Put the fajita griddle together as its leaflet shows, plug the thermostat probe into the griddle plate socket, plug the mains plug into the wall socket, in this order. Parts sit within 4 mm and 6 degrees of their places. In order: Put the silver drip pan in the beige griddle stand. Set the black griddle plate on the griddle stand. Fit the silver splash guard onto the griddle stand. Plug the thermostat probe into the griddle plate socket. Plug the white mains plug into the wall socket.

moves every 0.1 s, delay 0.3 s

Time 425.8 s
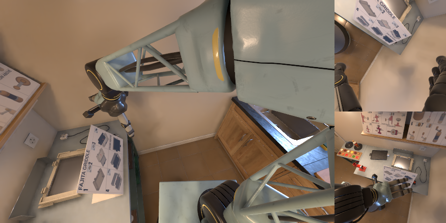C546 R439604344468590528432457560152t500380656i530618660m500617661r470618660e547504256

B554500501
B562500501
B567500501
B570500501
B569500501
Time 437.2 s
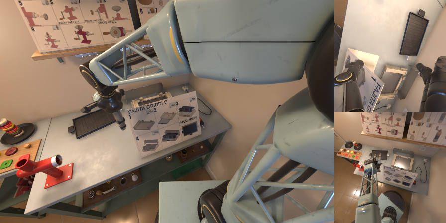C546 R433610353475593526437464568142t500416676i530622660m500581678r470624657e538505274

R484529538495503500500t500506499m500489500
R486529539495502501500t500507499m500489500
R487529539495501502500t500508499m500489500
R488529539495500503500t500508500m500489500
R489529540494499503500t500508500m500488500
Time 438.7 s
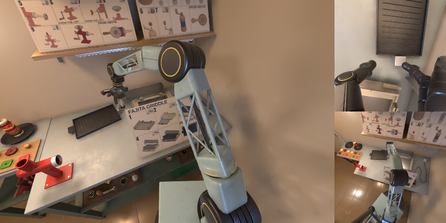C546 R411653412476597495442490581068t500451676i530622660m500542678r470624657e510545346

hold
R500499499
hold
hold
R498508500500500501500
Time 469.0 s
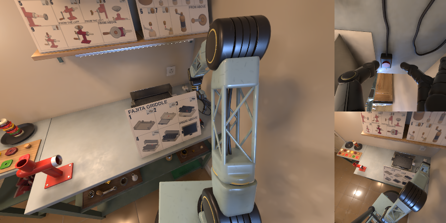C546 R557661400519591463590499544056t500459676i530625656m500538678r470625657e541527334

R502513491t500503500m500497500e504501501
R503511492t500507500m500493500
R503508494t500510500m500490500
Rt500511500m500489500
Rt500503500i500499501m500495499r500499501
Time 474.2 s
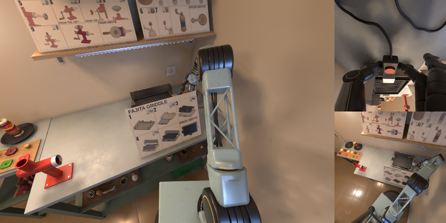C546 R536656452463591480541497409033t500470675i530595676m500526677r470595676e542551360

R484499494
R485499494
R487500495
R488500495
R488500495
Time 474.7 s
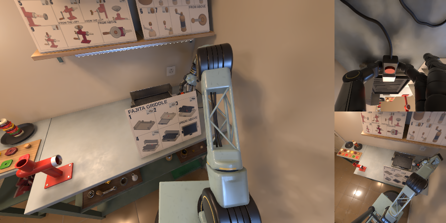C546 R532656451464591481541497409033t500470675i530595676m500526677r470595676e540550358

hold
R494499498
hold
R496499499
hold
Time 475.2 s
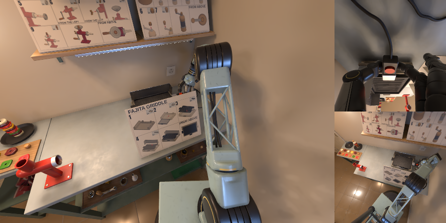C546 R529656449464591481541497409033t500470675i530595676m500526677r470595676e538548357

hold
R495499498
R494499497
hold
hold
R494499498
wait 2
R497499499
R500500500500500500500
R500500500e510498500
Re516497499
R501499500e519497499
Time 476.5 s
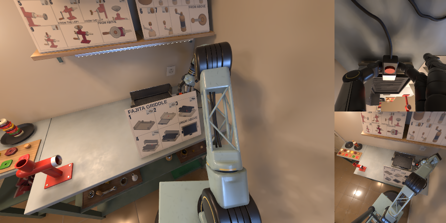C546 R529656449464591481541497409033t500470675i530595676m500526677r470595676e538548357

Re517498499
R500499500e517498499
Re518499499
Rt500520493m500470488e516499499
R501498500t500505499m500492498
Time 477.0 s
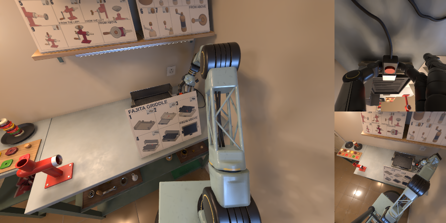C546 R529656450464591481541497409033t500470675i530595676m500526677r470595676e545548357

R501497500t500499500m500500501
Rm500500499
R501496500500500499500t500500499m500500499
R503490501501500496500t500500499m500500499
R506484503503499491500t500497500m500503500
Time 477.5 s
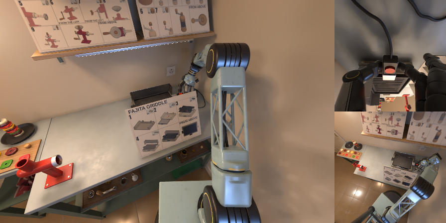C546 R529656450464591481541497409036t500469675i530595676m500528678r470595676e551547357

R510485504506498485500t500492500i500512493m500509500r500512494
R513490505508498479500t500488501i500517491m500512501r500520489
R514495506511497474500i500523486m500511501r500520488
R513498508512497472500m500506500r500516489
R510499513513496471500r500511491
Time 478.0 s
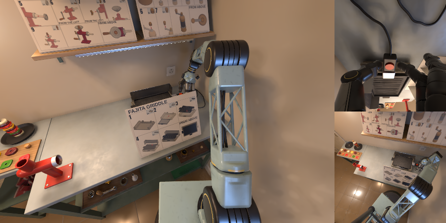C546 R532651451475595484541496409043t500465675i530597675m500532678r470597675e546544354

R507500520514496471500i500505496r500508493
R503499525514496471500i500505496
R500499526514496473500i500505496e453512497
R499500524512497477500i500504496e461514499
R499500518510498483500e465513499
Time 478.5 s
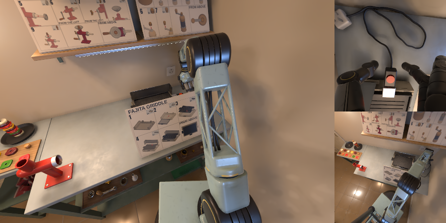C546 R539650457519598504544495411063t500456676i530619662m500542678r470622659e527540347

R500500510506499490500r500501500e474510498
R499500504503499495500
hold
hold
hold
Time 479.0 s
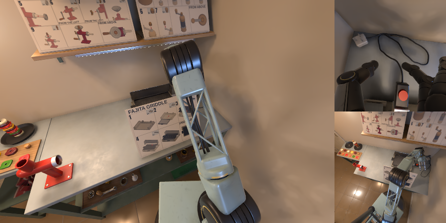C546 R540649467549585521547495412063t500456676i530624657m500542678r470624657e510545346

R506501509500501500500t500497500m500503500e497508507
R512503519500501501500t500494500m500506500e496517515
R517506531500502502500t500491500m500509500e495529523
R520507537501503502500t500489500m500511500e496537528
R520508539501503502500t500488500m500512500e504537530
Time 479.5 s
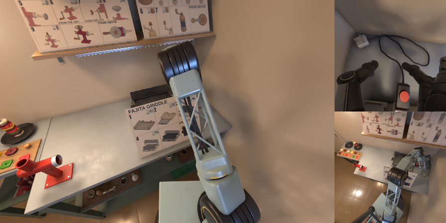C546 R540649469550584522547496412064t500455676i530625657m500542678r470625657e508547347

R518510536501502502500t500488500m500512500
R518510532501502502500t500488500m500512500
R516511530501501502500t500487500m500511500
R514511527501501502500t500490500m500509500
R512509522501501501500t500493500
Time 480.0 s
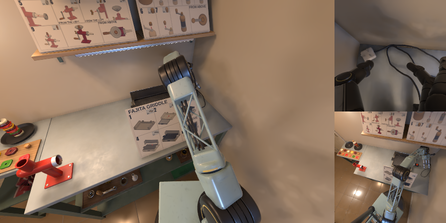C546 R549653486548585520542497410094t500441676i530625657m500558678r470625657e509564360

R507505513
R503502505
R501499501
hold
hold
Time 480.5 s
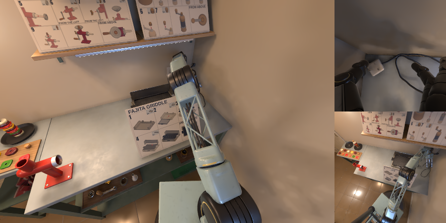C546 R555657498547586519540498408118t500428676i530625657m500570678r470625657e517577371

hold
R499499500
R499504500501500501500t500501500m500499500
R499512499
R500517499
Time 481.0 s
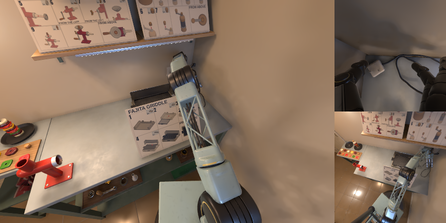C546 R556657498547586520541499409119t500428676i530625657m500570678r470625657e517577371

R500517500
R500512498
R499506494
R498501489500499500500
R497499486500497500500
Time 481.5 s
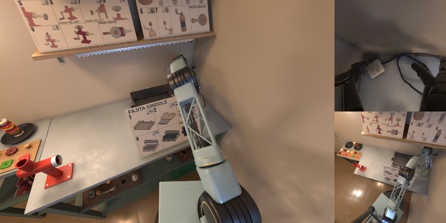C546 R555663498546586520541500409118t500429676i530625657m500570678r470625657e516578371

R495499484500493500500
R490500483500490500500
R486499484500487500500m500497500
R482499486500486500500m500493500
R481499489500486499500m500490500
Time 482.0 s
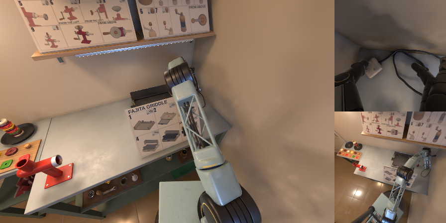C546 R553664492545586524547500412118t500428676i530625657m500570678r470625657e513572367

R481500492500487499500m500489500
R485497498500488499500m500489500
R491491505501491500500m500489500
R495485508501491500500m500488500
R493482506501490499500t500506500i500500501m500495500
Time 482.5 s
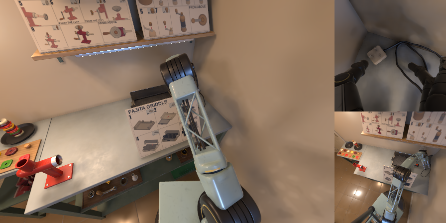C546 R544664487539586534566499425107t500428676i530625657m500558678r470625657e510560358

R487483502501487499500t500521500i500495504m500479497r500496503
R479489497501485498500t500506500i500499500m500498500r500499500
R476496494500485497500t500504499m500499500r500501499e501485488
R475498494500486496500t500502499
R482498496501489497500t500507500i500506495
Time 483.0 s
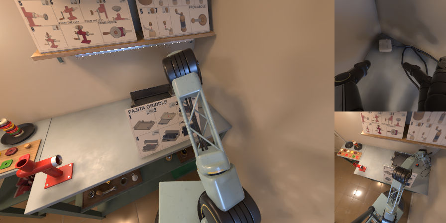C546 R539657489533585542579499439078t500438676i530621660m500539677r470622659e512554355

R489499497501493499500t500510500
R494500498500496500500t500512500
Rt500505500i500502498m500492500r500499501
Rt500518498i500498502m500472494r500494505
Rt500501500i500501499m500502500r500500501
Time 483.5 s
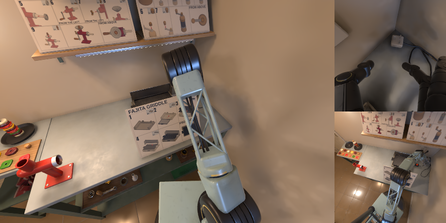C546 R530656487528583549589496455074t500445676i530623658m500543678r470625657e511549350

Rt500503500i500501499r500501499
Rm500516503
Rm500507501
R501499500r500501499
R507499503500505500500t500496500m500505500
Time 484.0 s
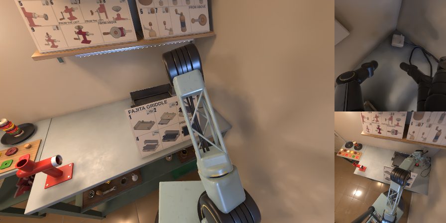C546 R530656487528583549590495456062t500454676i530624657m500539677r470623658e512548349

R514498506501511500500t500493500m500508500
R520499510501516500500t500490500m500510500
R524498512501519500500t500488500m500511500
R527498513501520500500t500488500m500512500
R527499513501520499500t500487500m500512500
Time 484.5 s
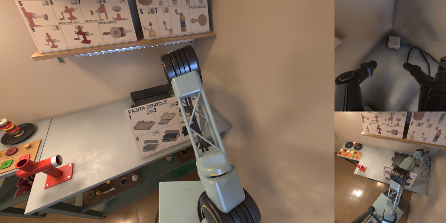C546 R533656488532583546585496448074t500451676i530625657m500548678r470625657e510550351

R526500512501520499500t500487500m500512500
R525502512501519500500t500489500m500509500
R526505512501518500500t500493500
R525506512501518499500
R522507511501517499500
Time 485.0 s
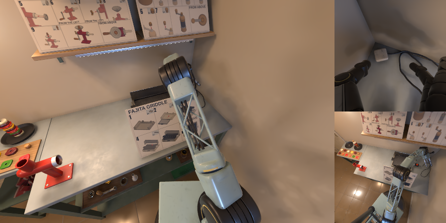C546 R546655494546582534562497422109t500433676i530625657m500566678r470625657e508563360

R520506510501515500500
R514503506501509500500
R507502502500504500500
R500500500
hold
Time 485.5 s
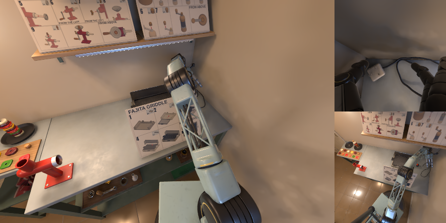C546 R558658500554582520537499407117t500428676i530625657m500569678r470625657e513580371

hold
R501500500
hold
R501503499
R501511499
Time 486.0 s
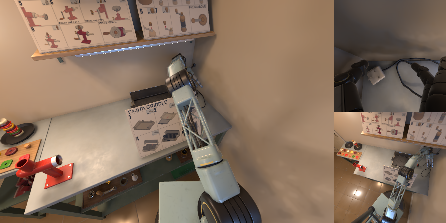C546 R559658500554582519535498407117t500428676i530625657m500569678r470625657e515583373

R501518499500501500500
R502522499
R501518498
R500512498501501500500
R499507497
